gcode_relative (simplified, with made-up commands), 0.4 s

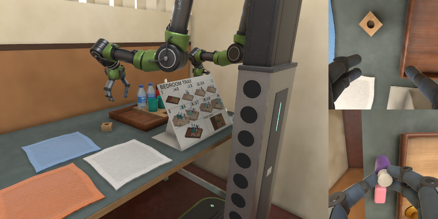R 468 -345 126, 0 6 -100, -15 99 6, 12, tips 0 -15 145, 12 14 146, -12 14 146. L 471 288 182, 0 0 -100, 3 -100 0, 66, tips 0 42 145, 12 -41 146, -12 -41 146. Base. Camera -427 836 448, 69 -66 -31, -69 -72 0

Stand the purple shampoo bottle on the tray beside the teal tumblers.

T1 G91 G1 X11.1 Y40.0 Z18.1 A-0.1 B0.4 C9.0 S0.0
T1 M100 (index) 0.0 -0.9 0.1
T2 G91 G1 X0.0 Y0.0 Z0.0 A0.0 B0.0 C0.0 S66.5
